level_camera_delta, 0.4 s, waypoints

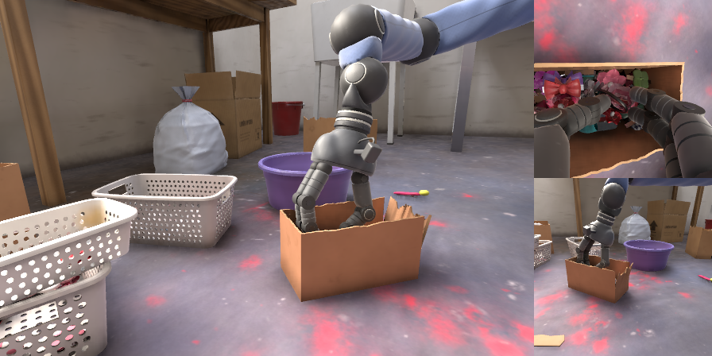R 93 227 477, -27 94 -23, -94 -30 -14, 24, tips 0 -28 176, 15 18 178, -15 18 178. Camera 309, -1 26 97, 100 3 0

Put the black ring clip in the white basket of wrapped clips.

R505498501505493492493t500500501i500492500m500492500
